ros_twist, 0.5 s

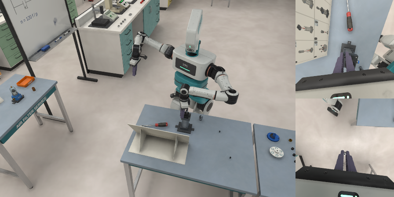R 374 -373 260, 5 -13 -99, 92 39 0, 9. L 412 199 163, 0 0 -100, -68 -73 0, 9. Base. Camera 1393 861 1348, -52 -55 -65, -71 71 -3

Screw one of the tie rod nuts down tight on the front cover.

right_twist: {linear: {x: 0.000, y: 0.000, z: 0.000}, angular: {x: 0.00, y: 0.00, z: 0.00}}
right_gripper: {position: 0.000}
left_twist: {linear: {x: -0.003, y: -0.002, z: 0.000}, angular: {x: 0.02, y: -0.01, z: -0.65}}
left_gripper: {position: 0.000}
cmd_vel: {linear: {x: 0.000, y: 0.000}, angular: {z: 0.000}}
